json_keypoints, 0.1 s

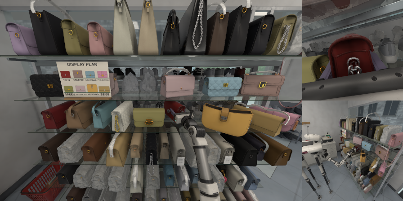R 928 -178 1222, 95 26 15, 26 -97 0, 66. Base. Head 0 17. Camera 264 0 1497, 96 0 -30, 0 -100 0
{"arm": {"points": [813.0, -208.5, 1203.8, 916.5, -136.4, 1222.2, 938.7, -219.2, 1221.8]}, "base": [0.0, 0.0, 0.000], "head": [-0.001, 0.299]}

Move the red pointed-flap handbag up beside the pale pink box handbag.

{"arm": {"points": [812.7, -208.8, 1203.6, 916.9, -140.9, 1223.0, 937.0, -214.5, 1223.2]}, "base": [0.0, -0.2, 0.000]}
